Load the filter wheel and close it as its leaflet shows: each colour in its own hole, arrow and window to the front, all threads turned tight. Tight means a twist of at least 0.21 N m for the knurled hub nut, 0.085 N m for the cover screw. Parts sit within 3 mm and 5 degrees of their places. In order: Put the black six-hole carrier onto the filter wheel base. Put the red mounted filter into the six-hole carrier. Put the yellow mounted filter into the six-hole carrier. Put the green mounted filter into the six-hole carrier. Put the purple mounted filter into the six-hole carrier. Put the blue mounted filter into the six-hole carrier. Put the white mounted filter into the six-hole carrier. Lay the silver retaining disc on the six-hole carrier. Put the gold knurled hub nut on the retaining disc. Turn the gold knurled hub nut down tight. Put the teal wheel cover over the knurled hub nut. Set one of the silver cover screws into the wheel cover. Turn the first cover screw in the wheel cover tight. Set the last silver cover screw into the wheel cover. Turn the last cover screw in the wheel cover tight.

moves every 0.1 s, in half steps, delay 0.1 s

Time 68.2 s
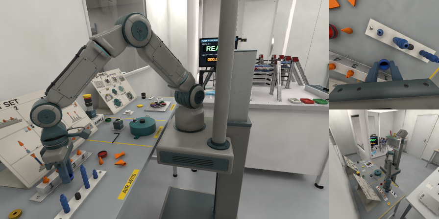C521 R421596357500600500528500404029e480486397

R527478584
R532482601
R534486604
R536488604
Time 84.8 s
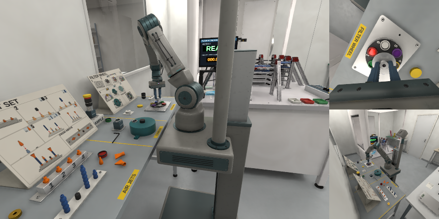C521 R487588542499600500409499458022e486477472

R500520500e485512506
R498528500500498498500e488512511
R500528500
R500524500
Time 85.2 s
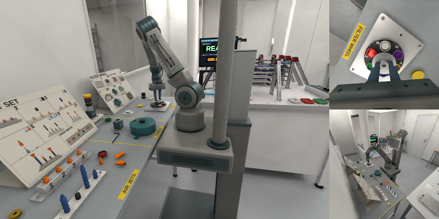C521 R486593542500600500410500457022e484479473

R500518500
hold
R500502500
R500500500
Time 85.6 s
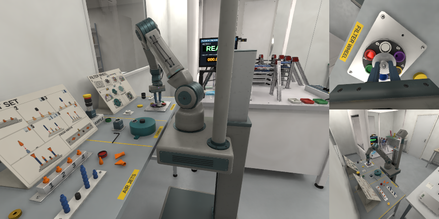C521 R486596542500600500410500457022e483480475

hold
R500500500500500500512
hold
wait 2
R500496500
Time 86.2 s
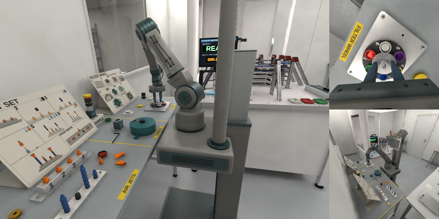C521 R486596542500600500410500457034e483480475

R500478500
R500458498500500500503
R500442498
R497442494
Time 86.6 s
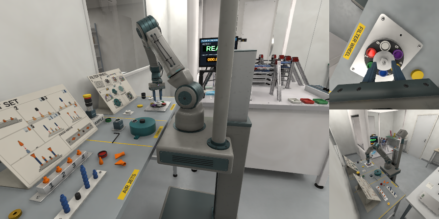C521 R486590541500600500410500457037e485478473

R486460472
R475482444
R465494420e511476437
R458498407
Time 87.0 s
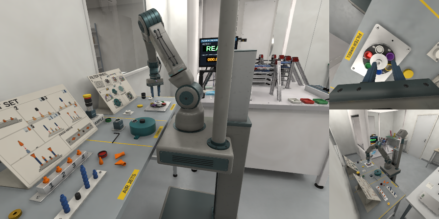C521 R483583533500600501410500457037e489473464

R455500401
R457500401500502500500
R455500401
R455500401500500500500
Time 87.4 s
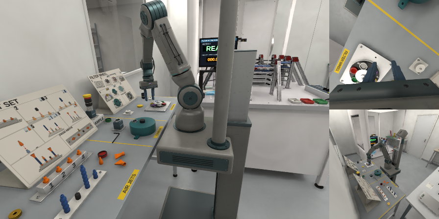C521 R472583509500600501409500458037e496466447

R455500401e529486452
R457500403
R455502401
R455502401
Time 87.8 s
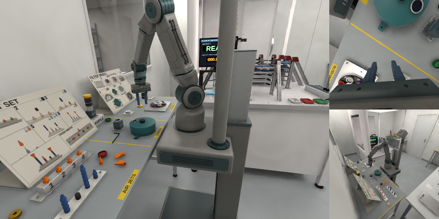C521 R464583491500600501409500458037e501464439

R455502401
R455500401
R455502401
R457502401
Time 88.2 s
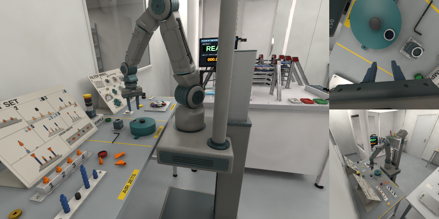C521 R455583469500600501409500458037e505463433

R455502401e496506457
R455500401
R455502401
R457502401
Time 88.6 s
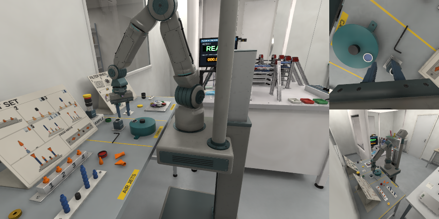C521 R445584447500600501409500458037e505464424

R455502401
R455502401
R455504401
R457504401e484526441
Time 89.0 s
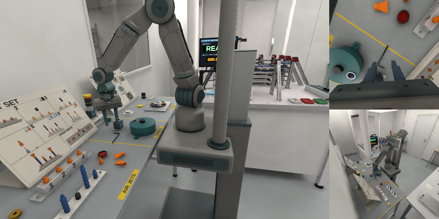C521 R435584423500600501409500458037e501468411

R455504401
R455502401
R455502403
R457504403
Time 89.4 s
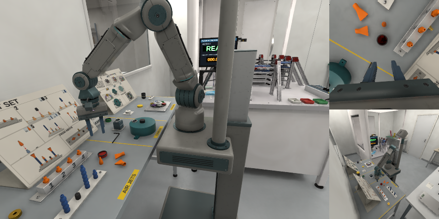C521 R426585402500600501409500458037e497475399

R457504401
R455504401
R455504403
R457504403e479548451
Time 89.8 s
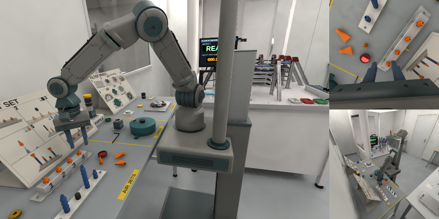C521 R416586380500600501409500458037e492484389

R457504403
R457504401
R455504403
R455506403
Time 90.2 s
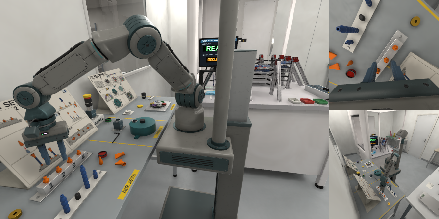C521 R408586362500600501409500458037e488492381

R455506403
R455506403
R458506409
R464510422
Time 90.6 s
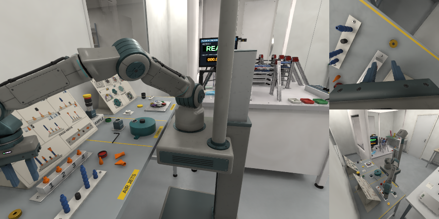C521 R399587340500600501409500458037e479508375

R477524448
R487536474
R495542493
R498540500
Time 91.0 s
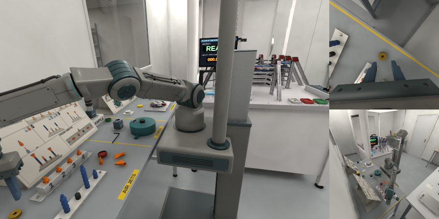C521 R395593330500600501409500458037e471522373

R500526500
hold
hold
hold
hold
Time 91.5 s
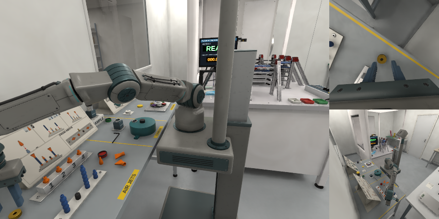C521 R395598330500600500409500458037e470524372

R508514497
R515528496
R511532495
R504526499e506514489
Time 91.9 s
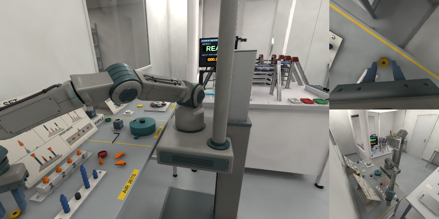C521 R397602330500600500409500458037e472524371

Re501510492
R502504500
hold
R500500502
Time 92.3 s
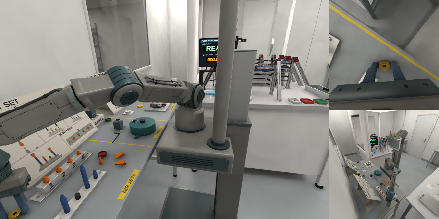C521 R397604330500600500409500458037e472526370

R500500500502500500463
hold
R500500500500500500500
hold
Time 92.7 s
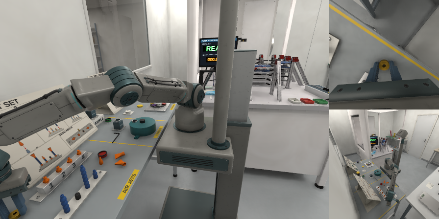C521 R397604330500600501409500458027e472526370

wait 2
R500476500
R500452500
R502436502
R503438508
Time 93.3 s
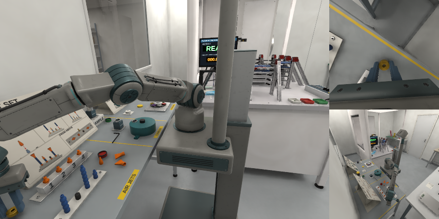C521 R397599330499600501409500458027e472524371

R512450530
R524466558
R537476582
R543482597e554416520
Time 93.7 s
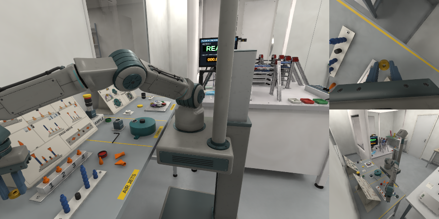C521 R399589336499600501409500458027e477513373

R546488603
R546490603
R544490603
R544492603
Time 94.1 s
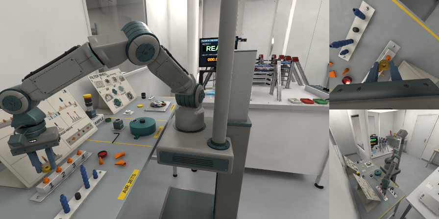C521 R409586357499600500409499458027e487495379

R544492603
R544494603e528452542
R544494603e526456542
R544496603e524458548
